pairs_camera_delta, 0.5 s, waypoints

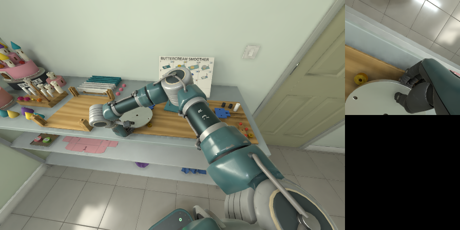R -226 56 650, 27 -25 93, -15 94 30, 3, tips 16 39 124, 23 57 125, 5 57 126, -12 59 122, -27 65 109. Base. Head -29 46. Camera 552, 0 -69 -72

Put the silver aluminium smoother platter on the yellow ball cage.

position x=+0 y=-9 z=-11 rotation rx=+16.1 ry=+3.5 rz=-3.5 grip=-3 thumb thumb_x=+5 thumb_y=+36 thumb_z=-21 index index_x=-3 index_y=-20 index_z=-10 middle middle_x=+0 middle_y=-12 middle_z=-7 ring ring_x=+0 ring_y=-5 ring_z=-2 little little_x=+0 little_y=-1 little_z=+0 | base forward=+0 left=+0 turn_left=+0.0 | head pan=+0.1 tilt=+0.0
